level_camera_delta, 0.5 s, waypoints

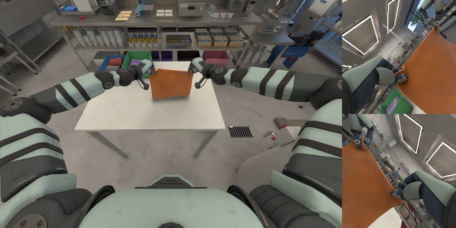R 104 378 538, -29 80 53, -38 -61 70, 0, tips 13 34 105, 18 43 106, 2 42 106, -11 38 103. L -95 389 539, 29 80 52, -39 60 -70, 0, tips 18 -34 106, 13 -46 106, 3 -41 105, -11 -38 102. Base. Head 0 56. Camera 1410, 0 83 56, 100 0 0

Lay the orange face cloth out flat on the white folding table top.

R502642364501500501500t502521492i499488495m502492496r500500500 L498634369502500498501t497479491i503515495m500505497r500500500
